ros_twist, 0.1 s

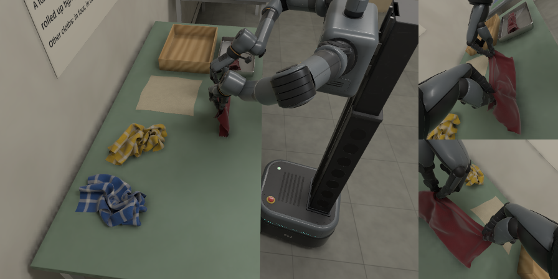R 499 47 119, 0 1 -100, 87 49 1, 0, tips 16 41 124, 24 49 124, 6 50 125, -14 43 56. L 445 188 117, 1 0 -100, -71 70 -1, 0, tips 17 -38 124, 24 -52 125, 6 -48 125, -14 -42 56. Base. Camera 164 1127 963, 23 -64 -73, -94 -34 1

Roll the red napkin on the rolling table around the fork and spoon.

right_twist: {linear: {x: 0.038, y: 0.003, z: -0.010}, angular: {x: 0.00, y: 0.00, z: 0.00}}
right_gripper: {position: 0.000}
right_thumb: {thumb_x: 0.000, thumb_y: 0.000, thumb_z: 0.000}
right_index: {index_x: 0.000, index_y: 0.000, index_z: 0.000}
right_middle: {middle_x: 0.000, middle_y: 0.000, middle_z: 0.000}
right_ring: {ring_x: 0.000, ring_y: 0.000, ring_z: 0.000}
left_twist: {linear: {x: 0.032, y: 0.013, z: -0.006}, angular: {x: 0.00, y: 0.00, z: 0.00}}
left_gripper: {position: 0.000}
left_thumb: {thumb_x: 0.000, thumb_y: 0.000, thumb_z: 0.000}
left_index: {index_x: 0.000, index_y: 0.000, index_z: 0.000}
left_middle: {middle_x: 0.000, middle_y: 0.000, middle_z: 0.000}
left_ring: {ring_x: 0.000, ring_y: 0.000, ring_z: 0.000}
cmd_vel: {linear: {x: 0.000, y: 0.000}, angular: {z: 0.00}}
